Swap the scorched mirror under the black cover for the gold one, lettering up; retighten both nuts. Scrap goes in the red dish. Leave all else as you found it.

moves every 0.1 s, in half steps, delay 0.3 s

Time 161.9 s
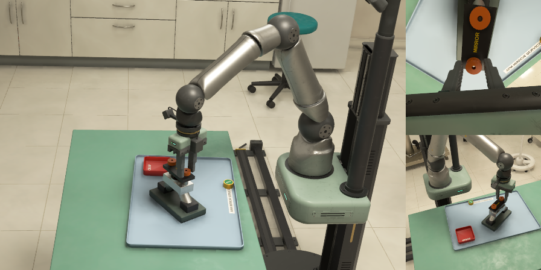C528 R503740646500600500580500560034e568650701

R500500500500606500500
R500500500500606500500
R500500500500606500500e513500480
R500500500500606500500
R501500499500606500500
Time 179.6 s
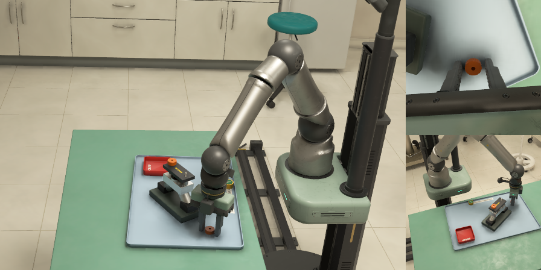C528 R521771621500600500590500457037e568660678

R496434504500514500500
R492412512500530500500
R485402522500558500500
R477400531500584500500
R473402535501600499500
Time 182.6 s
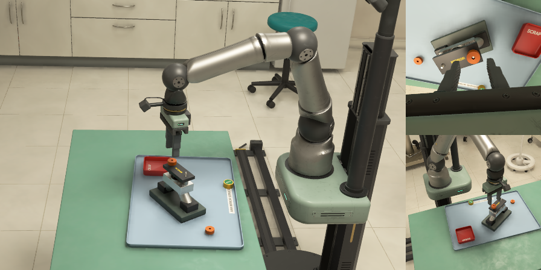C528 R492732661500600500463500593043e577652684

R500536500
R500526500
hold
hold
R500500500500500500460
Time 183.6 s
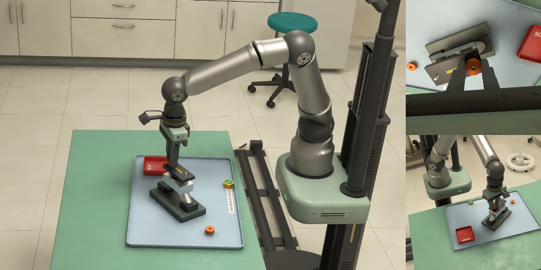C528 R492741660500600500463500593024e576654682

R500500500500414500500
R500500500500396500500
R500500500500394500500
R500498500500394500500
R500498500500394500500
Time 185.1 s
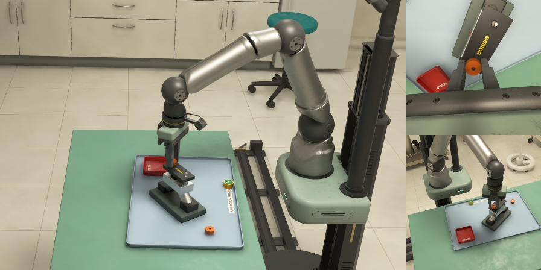C528 R492741660500600500479500402024e569651696

R497498500500394500500
R499498499499394501500
R499498499499394501500
R499498499500394500500
R499498499500394500500
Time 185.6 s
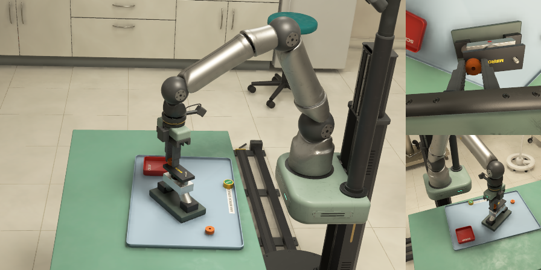C528 R492741661500600500571500430024e567650700

R499498499499394501500
R499498499499394501500
R499498499500394500500
R499498499500394500500e495500509
R499496499500394500500
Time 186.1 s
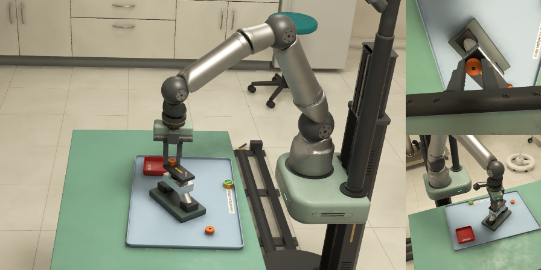C528 R492741661500600500597500523024e564651705

R499496499500394500500
R500496500500394500500
R500496500500394500500
R500496500500394500500
R500496500500394500500
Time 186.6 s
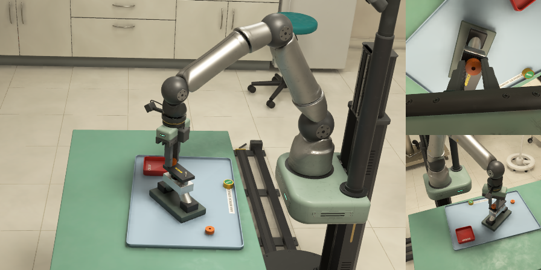C528 R492741661500600500532500595024e562651708

R500496500500402500500
R500496500500438500500
hold
hold
R500496500500500500500
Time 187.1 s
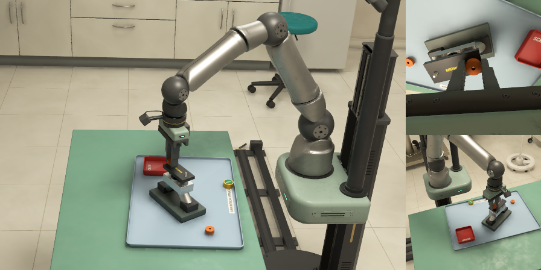C528 R492741660500600500449500586024e560652713

R500496500500500500510
hold
hold
hold
R500502500500508500500
R500502500500544500500
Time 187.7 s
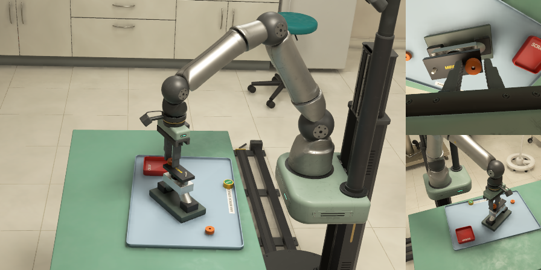C528 R492740660500600500448500585034e560652713

R500500500500584500500
R501500499500602500500
R500500500500606500500
R500500500499606499500
R500500500500606500500
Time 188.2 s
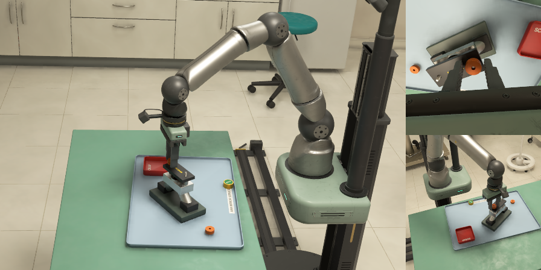C528 R492740660500600500488500599034e561651710

R500500500500606500500
R500500500500606500500
R501500501500606500500
R500500500500606500500
R500500500500606500500
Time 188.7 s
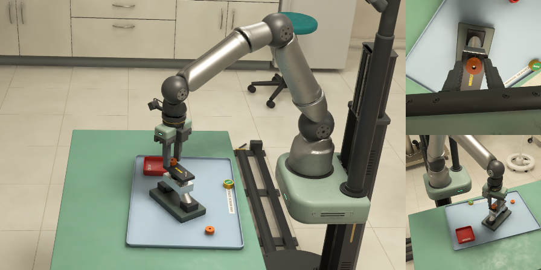C528 R492740660500600500578500563034e564650706

R500500500500606500500
R500500500500606500500
R500500500500606500500e509500478
R500500500500606500500
R501500499500606500500
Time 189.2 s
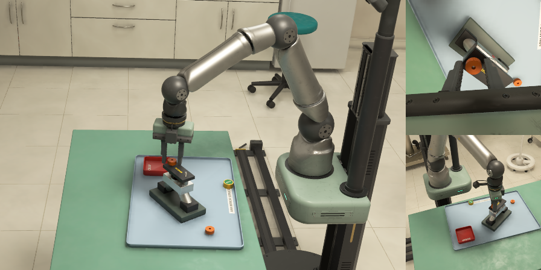C528 R492740661500600500595500468034e566650702

R500502500500606500500
R500500500500604500500
R500500500500604500500
R500500500500606500500
R500500500500606500500
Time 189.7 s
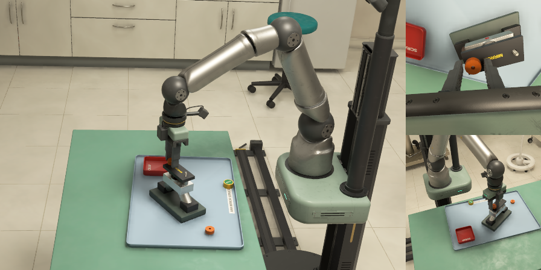C528 R492740660500600500523500403034e569650697

R500500500500606500500
R500502500500606500500
R500502500500606500500
R500500500500606500500e513504477
R500500500499606501500
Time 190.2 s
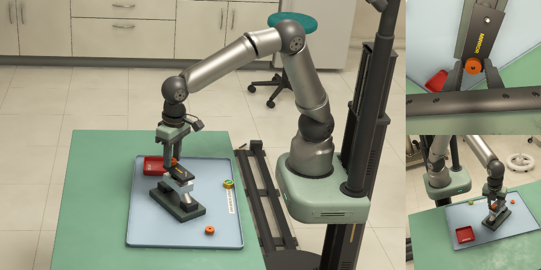C528 R492740660500600500430500428034e571651693

R500500500500606500500
R499500501500606500500
R499500499500606500500
R501500499500606500500
R500500500500606500500
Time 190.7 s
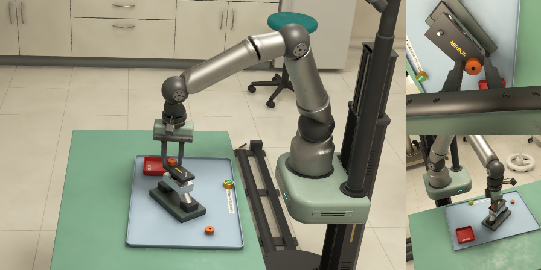C528 R492741661500600500402500521034e573652687

R500500500500598500500
R500500500500560500500
R500500500500522500500
hold
R500500500500498500465
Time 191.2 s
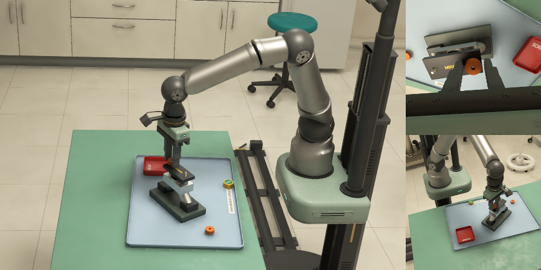C528 R492741660500600500460500592034e575654682

hold
hold
hold
R500500500500494500500
R500500500500456500500
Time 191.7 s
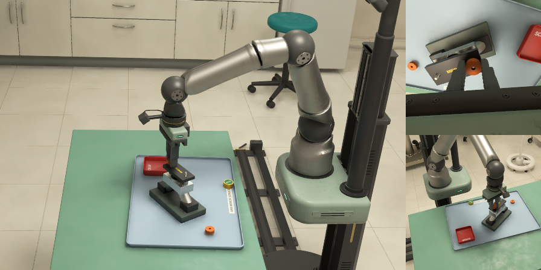C528 R492741660500600500463500593024e575654682

R500500500500414500500
R500500500500396500500
R500500500500394500500
R500500500500396500500
R500500500500396500500
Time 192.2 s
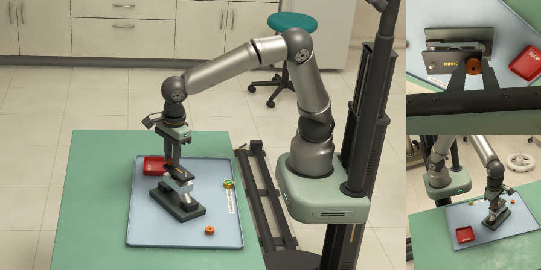C528 R492741660500600500421500561024e574653685

R500500500500394500500
R499500501500394500500
R499500501500394500500
R499500501499394501500
R499500501499394501500
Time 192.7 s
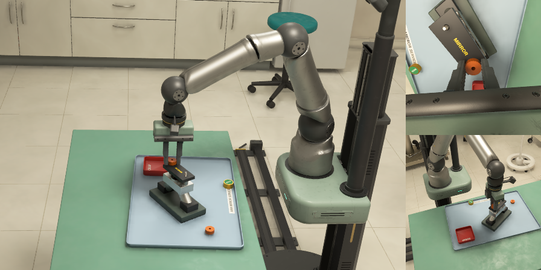C528 R492741660500600500406500466024e571651691

R497500500500394500500
R497498500500394500500e496500510
R497498500500394500500
R497498500500394500500
R497498500500394500500
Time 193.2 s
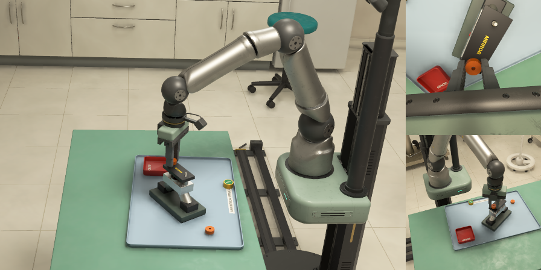C528 R492740660500600500479500402024e569651696

R499498499500394500500
R499498499500394500500
R499498499500394500500
R499498499500394500500
R499498499500394500500
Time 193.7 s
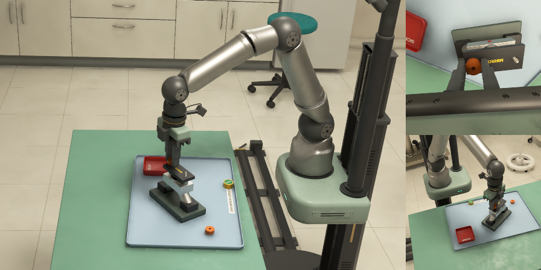C528 R492740661500600500571500430024e567650700

R499498499499394499500
R499498499499394499500
R500498497500394500500
R500498497500394500500
R500498497500394500500
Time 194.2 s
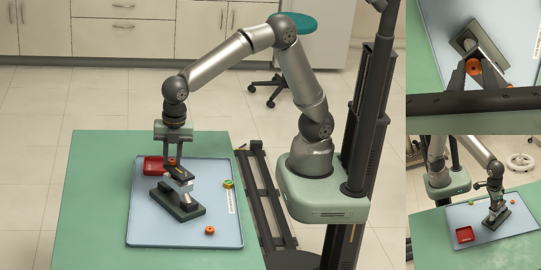C528 R492740661500600500597500523024e565650705

R500498497500392500500
R501498499500394500500
R501498499500394500500
R501498499500394500500e491502510
R501498499501394499500
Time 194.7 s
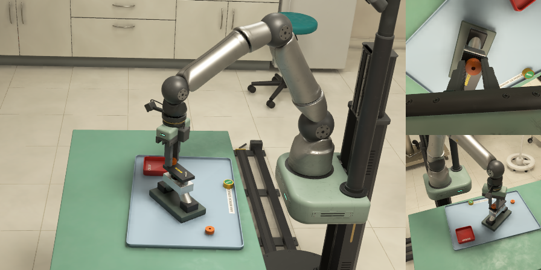C528 R492740661500600500532500595024e562651709

R500498500501402499500
R500498500500438500500
R500498500500478500500
hold
hold
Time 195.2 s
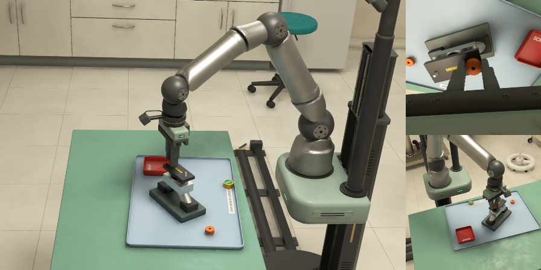C528 R492740660500600500449500586024e560652713

R500498500500500500510
R500498500500500500509
hold
hold
R500500500500524500500
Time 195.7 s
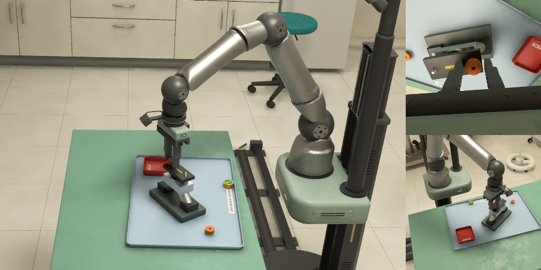C528 R492740660500600500447500585033e560652713

R500500500500568500500
R500500500500596500500
R500500500500604500500
R500500500500606500500
R500500500500606500500
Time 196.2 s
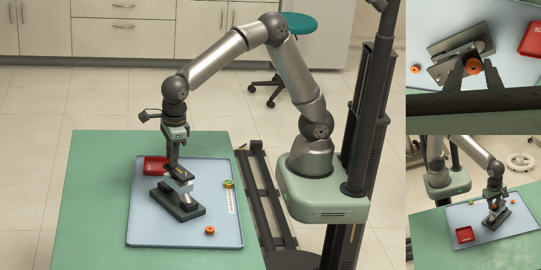C528 R492740660500600500488500599033e561651711

R500500500500606500500
R500500500500606500500
R501500499500606500500
R500500500500606500500
R500500500500606500500
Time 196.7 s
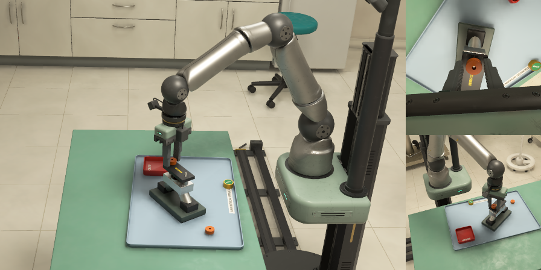C528 R492740660500600500578500563033e564650707

R500500500500606500500
R500500500500606500500
R500500500500606500500
R500500500500606500500e512500478
R500500500500606500500
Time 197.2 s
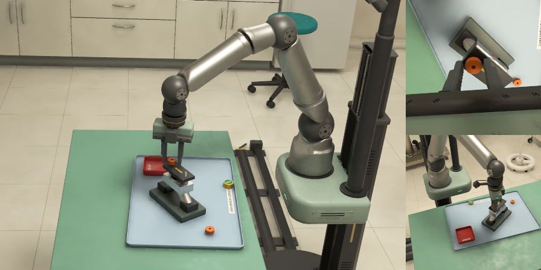C528 R492740660500600500595500468033e566650703

R500500500500606500500
R499500501500606500500
R500500500500606500500
R501502499500606500500
R500502500500606500500
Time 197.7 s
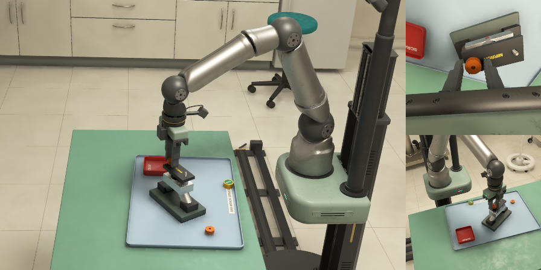C528 R492740661500600500523500403033e568650698

R500500500500606500500
R500500500500606500500
R500500500500606500500
R500500500500606500500
R500500500500606500500
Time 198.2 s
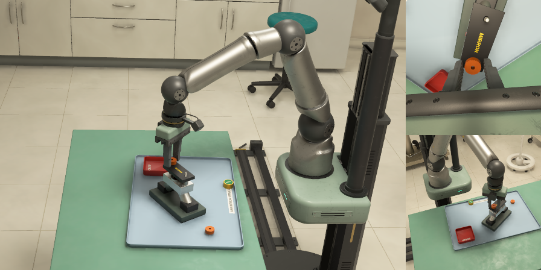C528 R492740660500600500430500429033e571651693

R500500500500606500500
R500500500500606500500e513504477
R500500500500606500500
R500502500500606500500
R500502500500606500500
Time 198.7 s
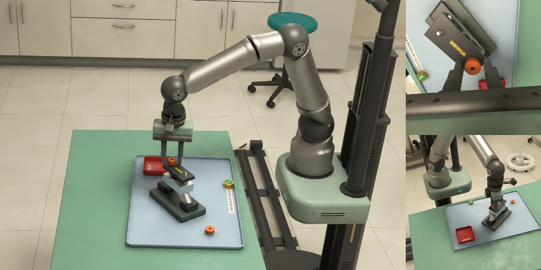C528 R492740660500600500402500521033e573652688

R501500499501606501500
R500500500501582501500
R500500500500538500500
hold
R500500500500500500500
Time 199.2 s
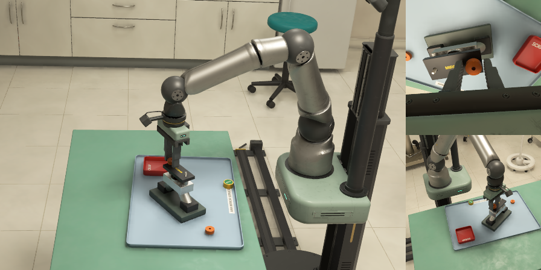C528 R492740660500600500460500591033e575654682

R500500500500500500466
hold
hold
hold
R500500500500476500500
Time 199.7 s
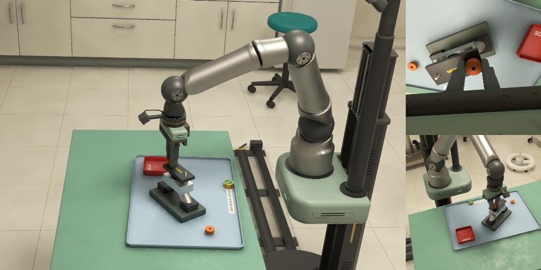C528 R492740660500600500464500593024e575654682

R500500500500432500500
R500500500500404500500
R500500500500396500500
R500500500500394500500
R500500500500394500500
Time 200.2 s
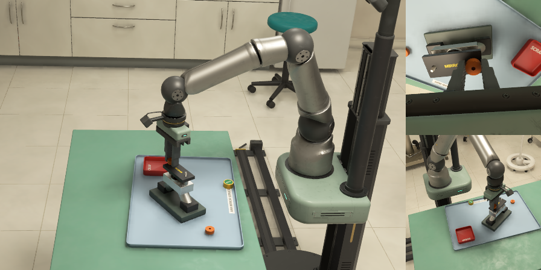C528 R492740660500600500428500569024e574653685

R500498500500394500500
R500498500500394500500
R499498501500394500500
R499498501500394500500
R499498501500394500500
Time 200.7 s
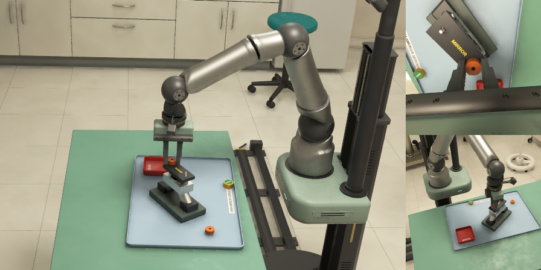C528 R492740660500600500403500476024e572651691

R499498501500394500500
R497498500500394500500e495500512
R497498500500394500500
R497498500500394500500
R497498500500394500500
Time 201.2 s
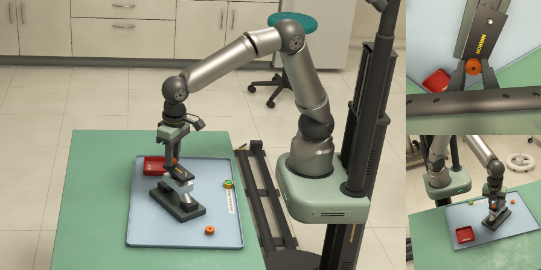C528 R492740660500600500469500405024e570650696

R499498499500394500500
R499498499500394500500
R499498499500394500500
R499498499500394500500
R499498499500394500500
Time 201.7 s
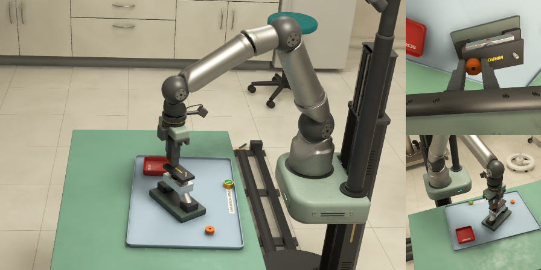C528 R492740661500600500564500423024e567650700

R499498499500394500500
R499498499500394500500
R499498499500394500500
R500498497500394500500
R500498497500394500500
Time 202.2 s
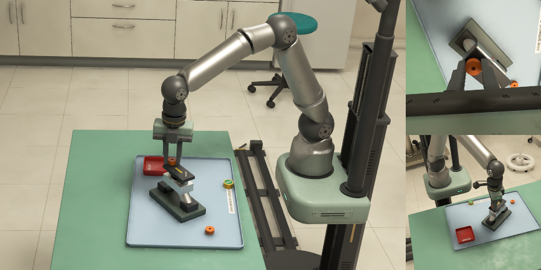C528 R492740661500600500599500513024e565650704

R500498497500394500500
R501496499500394500500e496500510
R501496499500394500500
R501496499500394500500
R501496499499394499500
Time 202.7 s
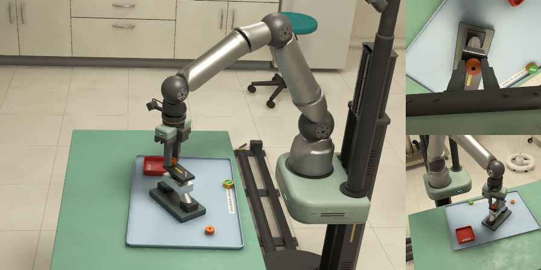C528 R492740661500600500542500591024e562651708

R501496499499394499500
R500496500500418500500
R500496500500462500500
hold
hold
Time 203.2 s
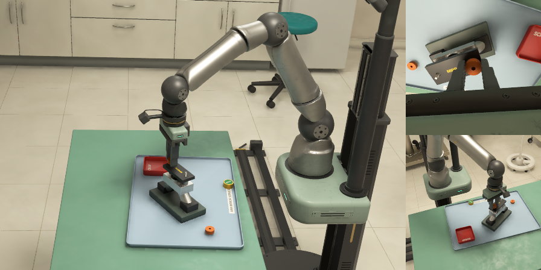C528 R492740660500600500451500587024e560652713

R500496500500500500510
hold
hold
hold
R501502501500508500500
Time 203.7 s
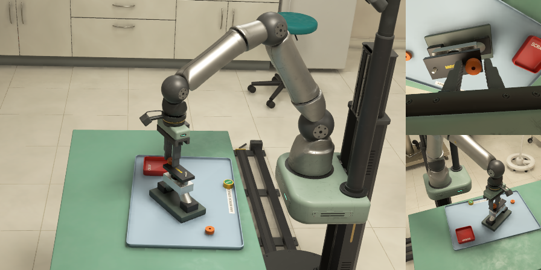C528 R492739660500600500448500585034e560652713

R500502500500544500500
R500500500500584500500
R501500499500602500500
R500500500500606500500
R500500500500606500500
